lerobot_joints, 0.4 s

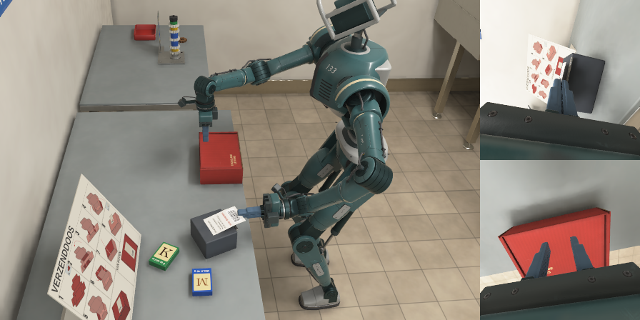R joints 71 -9 -55 49 50 -104 47, 553 38 931, -1 -1 -100, 1 -100 1, 36. L joints 63 82 -120 112 -64 -64 55, 449 421 890, 100 7 -4, -4 -1 -100, 0. Torso joints 394. Base. Camera 598 1547 1985, -9 -79 -61, -100 9 4
{"right_j1.pos": 71.3, "right_j2.pos": -8.9, "right_j3.pos": -55.0, "right_j4.pos": 48.8, "right_j5.pos": 50.3, "right_j6.pos": -103.9, "right_j7.pos": 46.5, "right_grip.pos": 33, "left_j1.pos": 62.9, "left_j2.pos": 81.7, "left_j3.pos": -120.1, "left_j4.pos": 111.7, "left_j5.pos": -63.9, "left_j6.pos": -63.7, "left_j7.pos": 55.2, "left_grip.pos": 0, "t1.pos": 393.9, "forward.pos": 0.0, "left.pos": 0.0, "turn_left.pos": 0.0}

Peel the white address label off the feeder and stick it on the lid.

{"right_j1.pos": 71.3, "right_j2.pos": -8.9, "right_j3.pos": -55.0, "right_j4.pos": 48.7, "right_j5.pos": 50.3, "right_j6.pos": -103.9, "right_j7.pos": 46.5, "right_grip.pos": 33, "left_j1.pos": 64.4, "left_j2.pos": 90.2, "left_j3.pos": -117.9, "left_j4.pos": 122.3, "left_j5.pos": -63.5, "left_j6.pos": -60.2, "left_j7.pos": 49.7, "left_grip.pos": 5, "t1.pos": 393.9, "forward.pos": 0.2, "left.pos": 0.0, "turn_left.pos": 0.0}
